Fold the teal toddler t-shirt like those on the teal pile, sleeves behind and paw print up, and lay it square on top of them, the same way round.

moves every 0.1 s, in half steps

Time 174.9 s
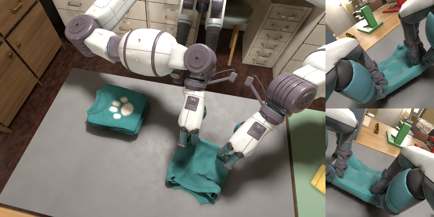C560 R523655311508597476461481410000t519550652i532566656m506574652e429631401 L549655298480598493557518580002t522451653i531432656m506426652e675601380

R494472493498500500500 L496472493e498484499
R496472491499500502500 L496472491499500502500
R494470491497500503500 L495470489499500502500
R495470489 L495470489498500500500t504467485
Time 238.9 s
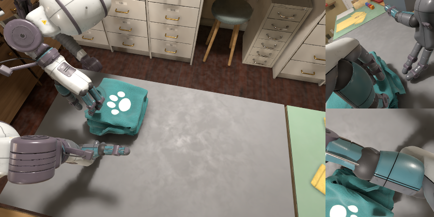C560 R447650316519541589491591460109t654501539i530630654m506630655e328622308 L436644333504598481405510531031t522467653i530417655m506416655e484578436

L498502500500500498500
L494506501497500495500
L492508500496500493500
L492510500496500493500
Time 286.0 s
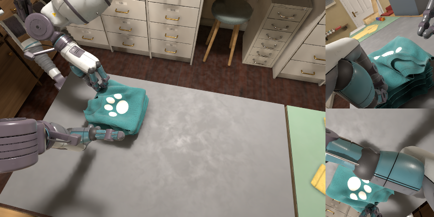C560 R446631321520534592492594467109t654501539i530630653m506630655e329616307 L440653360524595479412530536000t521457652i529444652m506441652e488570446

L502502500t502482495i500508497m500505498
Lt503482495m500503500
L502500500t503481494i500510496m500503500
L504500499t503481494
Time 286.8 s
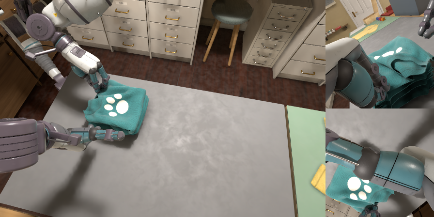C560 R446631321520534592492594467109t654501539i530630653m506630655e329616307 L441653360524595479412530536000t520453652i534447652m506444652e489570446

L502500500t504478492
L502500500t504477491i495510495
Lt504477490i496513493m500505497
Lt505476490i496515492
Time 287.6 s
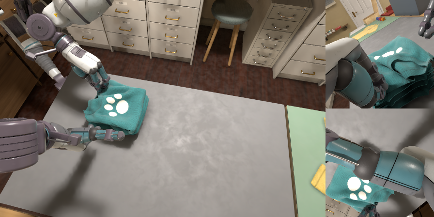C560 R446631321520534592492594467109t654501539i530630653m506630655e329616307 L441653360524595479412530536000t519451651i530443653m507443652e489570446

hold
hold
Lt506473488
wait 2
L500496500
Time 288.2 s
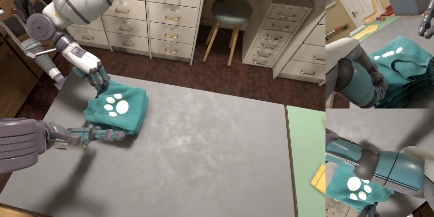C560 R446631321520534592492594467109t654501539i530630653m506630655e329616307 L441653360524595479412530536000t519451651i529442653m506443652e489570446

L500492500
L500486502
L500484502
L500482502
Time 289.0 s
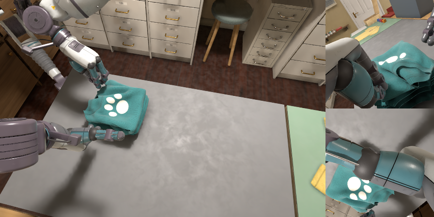C560 R446631321520534592492594467109t654501539i530630654m506630655e329616307 L442647360524595479412530536000t519451651i530442653m506443652e489567448

L500498500t504486495i500506496m499498499
Lt502494497i500501498m499496500
Lt501503500i498497501m499496502
Lt501507501i500496501m499495502
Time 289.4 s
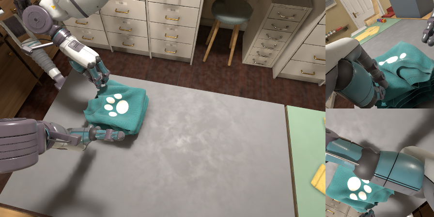C560 R446631321520534592492594467109t654501539i530630654m506630655e329616307 L442647360524595479412530536000t519451650i531438654m505438653e489567449

L498500499502500501500t501511502i501491502m499491503
L496500499507498504500t500516502i502481502m500484501e495494495
L493500498510496508500t500518501i500477501m501479500
L493500496511496510500i499481500m501485499
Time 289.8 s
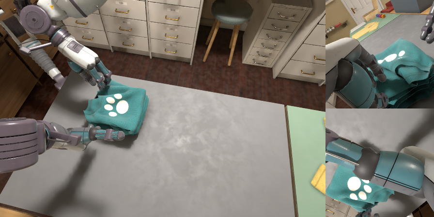C560 R446631321520534592492594467109t654501539i530630654m506630655e329616307 L440647360520597484410525536031t520469653i532417656m505419655e489567448

L493500496511494510500t501507500m501489500
L493500496511494512500
L493500496513494511500
L491500496513494511500i499500500
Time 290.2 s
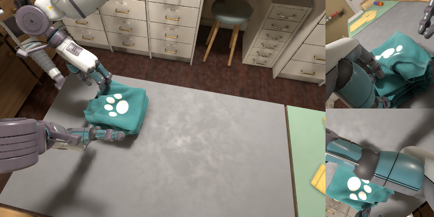C560 R446631321520534592492594467109t654501539i530630653m506630655e329616307 L439647360513599494407514533042t521473653i531411655m506412655e488568446

L490500494513494511500t501499501i499501499e493500489
L491500496513496513500
L491500496513496513500
L491500496513494511500
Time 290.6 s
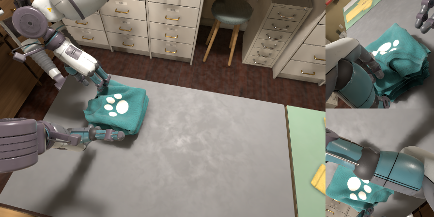C560 R446631321520534592492594467109t654501539i530630653m506630655e329616307 L436648359504600504405502531041t521472653i530412654m506411655e488569445

L491502496513494509500
L493502496511496510500
L495500497508496508500
L496500499508496506500
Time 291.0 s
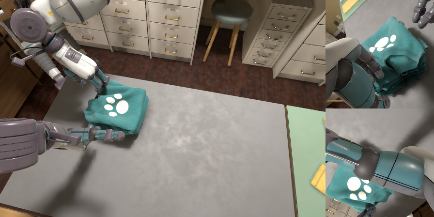C560 R446631321520534592492594467109t654501539i530630653m506630655e329616307 L434648359498599510404495528041t521472653i530412654m506411655e487571442

L498500499
hold
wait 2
L500502500
L500504500
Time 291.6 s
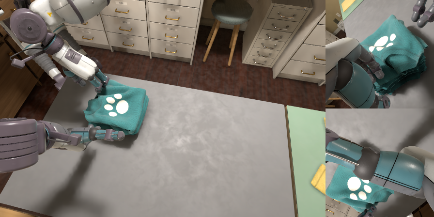C560 R446631321520534592492594467109t654501539i530630653m506630655e329616307 L434648359496599512404493527041t521472653i530412654m506411655e487572442

L500506500
L500506502
L499506502500500502500
L498506500
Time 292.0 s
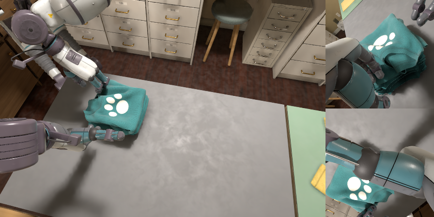C560 R446631321520534592492594467109t654501539i530630653m506630655e329616307 L434649359496599512404493527041t521472653i530412654m506411655e487572442

L500506500
L500506500
L500506500
L500506500
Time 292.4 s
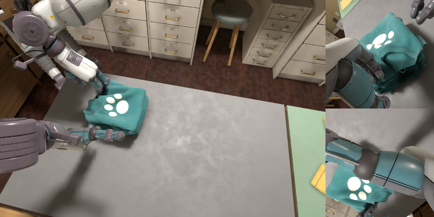C560 R446631321520534592492594467109t654501539i530630654m506630655e329616307 L434650359496599513404492527041t521472653i530412654m506411655e487573442

L500506502
L500506502
L500506500e498496499
L500506500
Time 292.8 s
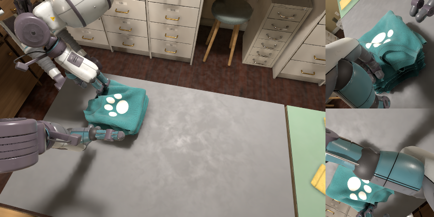C560 R446631321520534592492594467109t654501539i530630653m506630655e329617307 L434652359495599513404492527041t521472653i530412654m506411655e487574441

L498504500
L498506500
hold
hold
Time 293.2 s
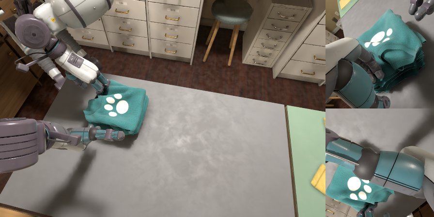C560 R446631321520534592492594467109t654501539i530630653m506630655e329617307 L434653359496599513404492527041t521472653i530412654m506411655e487574441

hold
L501502504
L501502506
L502500508
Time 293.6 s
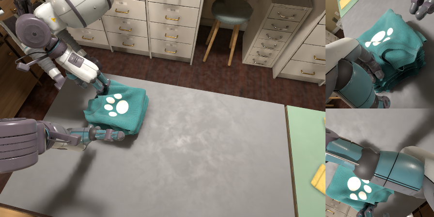C560 R446631321520534592492594467109t654501539i530630653m506630655e329617307 L434653360496599512404492527041t521472653i530412654m506411655e487574442

L502500510i500500501
L502500510
L502500508
L502502508i499500500
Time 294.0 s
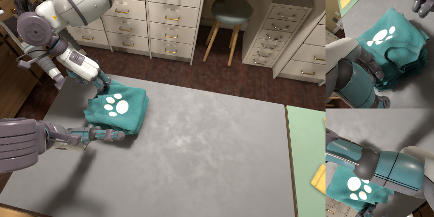C560 R446631321520534592492594467109t654501539i530630653m506630655e329617307 L434653362496599512404492527041t521472653i530412655m506411655e488574443

L502502508
L501502506
hold
hold
hold
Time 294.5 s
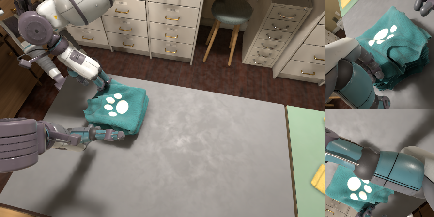C560 R446631321520534592492594467109t654501539i530630653m506630655e329617307 L434653363496599512404493527041t521472653i529412655m506411655e489574444

L500500498510500500500
L499500496520500497500i501500500e470470470
L499502496525500494500e458450463
L498502499525500494500
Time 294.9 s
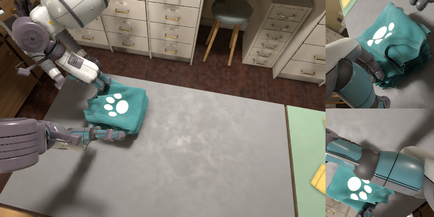C560 R446631321520534592492594467109t654501539i530630653m506630655e329617307 L434652363499597526404492526040t521472653i530412655m506411655e484568439

L499502502525500494500i500499500e467482465
L501502504524500496500e466476469
L501502506518500498500e468466479
L501502506e479472491
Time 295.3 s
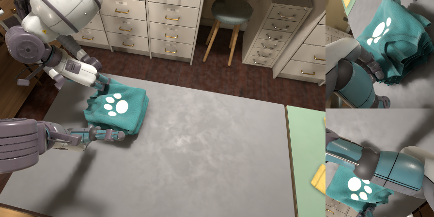C560 R446631321520534592492594467109t654501539i530630653m506630655e329616307 L434652364501592539403491524040t521472653i530412655m506411655e477563433

L502502510504500499500e491486498
L503502512e501496504
L502502510i500499500e503498505
L502502510i500498500
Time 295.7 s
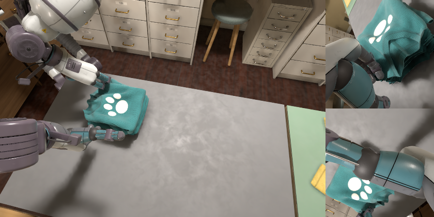C560 R446631321520534592492594467109t654501539i530630653m506630655e329617307 L435652366502592540403491524040t521472653i530412654m506411655e476560433

L502502510
L502502510
hold
hold
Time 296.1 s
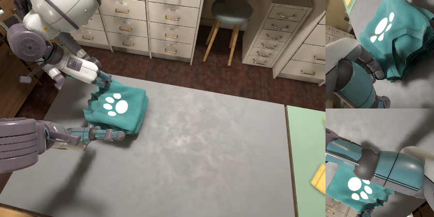C560 R446631321520534592492594467109t654501539i530630653m506630655e329616307 L435652367502592540403491524041t521472653i530411654m506411655e477560434

Li499499500
hold
L500502502
L499498502
L498492500i500500501
L498486500
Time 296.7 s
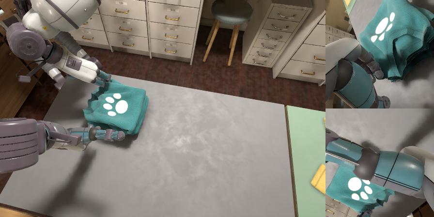C560 R446631321520534592492594467109t654501539i530630654m506630655e329617307 L435651367501592540403491524041t521472653i529411655m506411655e477560435

L498484500498500500500i501501500
L499480502494502499500
L499474506487504499500
L500470510482506500500
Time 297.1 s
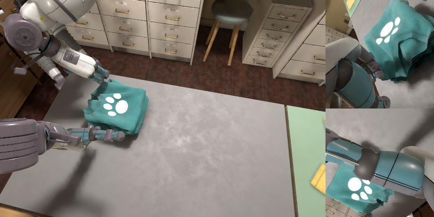C560 R446631321520534592492594467109t654501539i530630653m506630655e329616307 L434647368503594534404493527041t521472653i530412655m506411655e478557437

L503470514477508499500
L504474518477510499500
L506476517477510499500e523478552
L510478518475508498500
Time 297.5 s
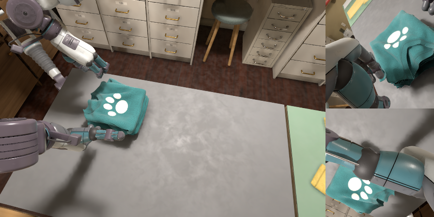C560 R446631321520534592492594467109t654501539i530630654m506630655e329617307 L436641371505598517406499534041t521472653i530412655m506411655e482553448

L513480521473508498500
L516482525473510500500
L518482524473510500500
L518484524475510498500
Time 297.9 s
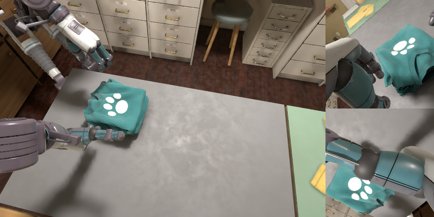C560 R446631321520534592492594467109t654501539i530630653m506630655e329617307 L439637375507600497409507540041t521472653i530412655m506411655e489552461

L518486524475510498500
L518490524475510500500e529510569
L520492524473510500500
L521492526473510500500e536540574
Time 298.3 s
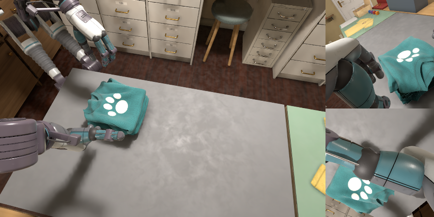C560 R446631321520534592492594467109t654501539i530630653m506630655e329616307 L443635379507597478412516545041t521472653i530412655m506411655e495554476

L521492526475508500500e540558571
L514496515485504499500e529546544
L505500505
hold
